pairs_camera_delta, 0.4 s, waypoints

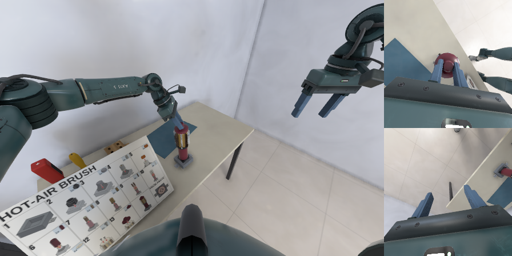R 360 -46 390, 0 76 65, -100 0 0, 75. L -50 -16 574, 46 68 57, -1 64 -77, 24. Base. Head 0 40. Camera 629, 0 -76 -64

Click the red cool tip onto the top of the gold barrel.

R: position x=+0 y=+0 z=+0 | L: position x=+0 y=+2 z=+1 rotation rx=-0.5 ry=+0.0 rz=+0.0 grip=+12 | base forward=+0 left=+0 turn_left=+0.0
